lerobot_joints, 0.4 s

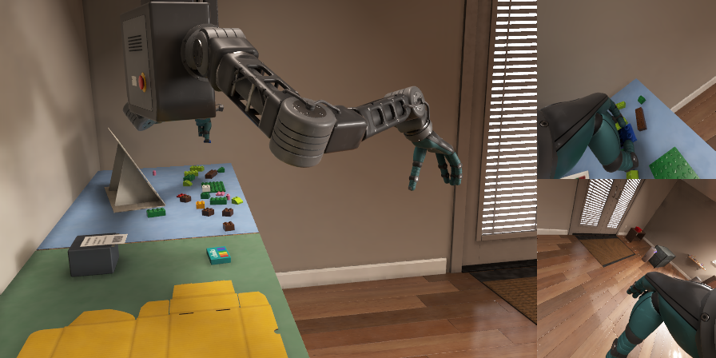R joints 0 65 -6 114 48 -61 28, 506 -407 1020, 0 0 -100, 100 0 0, 96, tips 15 -12 123, 21 106 124, 4 106 125, -13 107 122. L joints -12 51 33 77 24 -67 43, 367 801 965, -1 0 -100, -35 -94 0, 16, tips 17 -25 107, 17 -67 109, 6 -45 63, -10 -44 55. Torso joints 547. Base. Camera -384 -1329 1334, 43 87 -23, 89 -45 -3
{"right_j1.pos": -0.3, "right_j2.pos": 64.8, "right_j3.pos": -6.0, "right_j4.pos": 114.0, "right_j5.pos": 48.1, "right_j6.pos": -61.2, "right_j7.pos": 27.8, "right_grip.pos": 100, "right_thumb_x.pos": 14.9, "right_thumb_y.pos": -12.0, "right_thumb_z.pos": 123.1, "right_index_x.pos": 21.1, "right_index_y.pos": 105.7, "right_index_z.pos": 124.2, "right_middle_x.pos": 3.9, "right_middle_y.pos": 106.3, "right_middle_z.pos": 125.3, "right_ring_x.pos": -12.5, "right_ring_y.pos": 106.7, "right_ring_z.pos": 121.6, "left_j1.pos": -11.5, "left_j2.pos": 50.7, "left_j3.pos": 32.8, "left_j4.pos": 77.2, "left_j5.pos": 24.2, "left_j6.pos": -67.4, "left_j7.pos": 42.6, "left_grip.pos": 17, "left_thumb_x.pos": 17.4, "left_thumb_y.pos": -25.0, "left_thumb_z.pos": 107.1, "left_index_x.pos": 17.1, "left_index_y.pos": -66.7, "left_index_z.pos": 108.7, "left_middle_x.pos": 6.3, "left_middle_y.pos": -45.1, "left_middle_z.pos": 63.0, "left_ring_x.pos": -10.0, "left_ring_y.pos": -43.5, "left_ring_z.pos": 55.3, "t1.pos": 546.8, "forward.pos": 0.0, "left.pos": 0.0, "turn_left.pos": 0.0}

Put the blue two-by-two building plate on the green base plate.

{"right_j1.pos": -0.3, "right_j2.pos": 64.9, "right_j3.pos": -6.0, "right_j4.pos": 114.0, "right_j5.pos": 48.2, "right_j6.pos": -61.2, "right_j7.pos": 27.8, "right_grip.pos": 100, "right_thumb_x.pos": 14.9, "right_thumb_y.pos": -12.0, "right_thumb_z.pos": 123.1, "right_index_x.pos": 21.1, "right_index_y.pos": 105.6, "right_index_z.pos": 124.3, "right_middle_x.pos": 3.9, "right_middle_y.pos": 106.3, "right_middle_z.pos": 125.3, "right_ring_x.pos": -12.6, "right_ring_y.pos": 106.7, "right_ring_z.pos": 121.6, "left_j1.pos": -13.3, "left_j2.pos": 46.4, "left_j3.pos": 33.5, "left_j4.pos": 76.3, "left_j5.pos": 22.6, "left_j6.pos": -61.9, "left_j7.pos": 43.7, "left_grip.pos": 1, "left_thumb_x.pos": 17.4, "left_thumb_y.pos": -34.0, "left_thumb_z.pos": 102.9, "left_index_x.pos": 19.1, "left_index_y.pos": -54.8, "left_index_z.pos": 103.6, "left_middle_x.pos": 6.3, "left_middle_y.pos": -45.1, "left_middle_z.pos": 62.9, "left_ring_x.pos": -10.0, "left_ring_y.pos": -43.5, "left_ring_z.pos": 55.2, "t1.pos": 546.7, "forward.pos": -0.1, "left.pos": -0.3, "turn_left.pos": 0.0}
